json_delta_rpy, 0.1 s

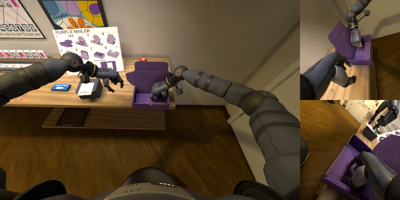R 553 -46 817, 1 1 -100, 0 100 1, 22, tips 15 21 124, 15 73 125, 7 44 75, -10 40 66, -22 39 60. L 540 176 932, -1 -14 -99, -50 86 -11, 20, tips 15 -23 124, 15 -71 126, 7 -44 74, -10 -41 66, -21 -38 59. Base. Head 0 52. Camera 122 0 1363, 62 0 -79, 0 -100 0

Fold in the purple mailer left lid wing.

{"right": {"grip": 0.24, "index": {"index_x": 0.3, "index_y": -1.6, "index_z": 0.4}}, "left": {"position": {"x": 1.8, "y": 7.0, "z": 2.5}, "rotation": {"roll": -1.2, "pitch": 0.3, "yaw": 4.0}}}
